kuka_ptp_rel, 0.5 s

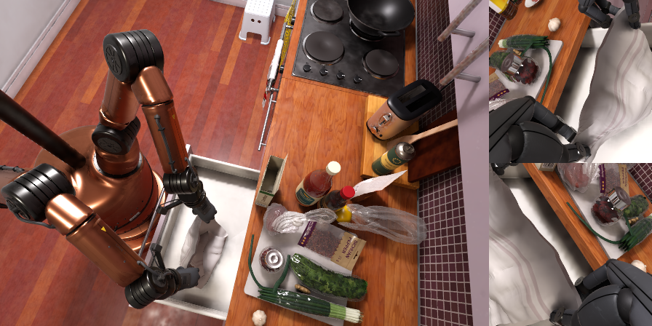R joints -56 65 -45 78 -130 -51 123, 481 152 946, -23 -17 -96, 50 83 -26, 1, tips 13 30 105, 17 44 106, 4 43 106, -10 38 102. L joints 49 4 39 135 -59 28 57, 359 272 970, -24 -11 -96, -90 -35 27, 0, tips 13 -32 105, 14 -45 106, 5 -38 53, -9 -36 47. Torso joints 95. Camera 549 261 1833, -29 24 -93, 52 85 6

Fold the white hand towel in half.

R: PTP_REL {A1 2.48, A2 -6.93, A3 2.95, A4 -0.83, A5 4.97, A6 -2.29, A7 -3.99}
R: GRIP(0.0)
L: PTP_REL {A1 -8.73, A2 -14.22, A3 -11.64, A4 -3.81, A5 35.56, A6 -4.19, A7 -48.70}
